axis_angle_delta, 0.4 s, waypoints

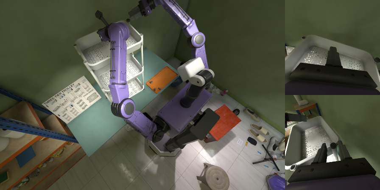R 645 -122 750, 47 78 -40, 86 -52 0, 38. L 628 117 779, 89 0 -45, 0 -100 0, 0. Base. Camera 10 379 1259, 33 -29 -90, -70 -72 -2

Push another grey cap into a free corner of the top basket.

right position: -1.3 -2.0 1.6; rotation: 0.61 0.42 0.67 0.1
left position: -0.1 0.0 0.0
base: 0.0 0.0 0.0
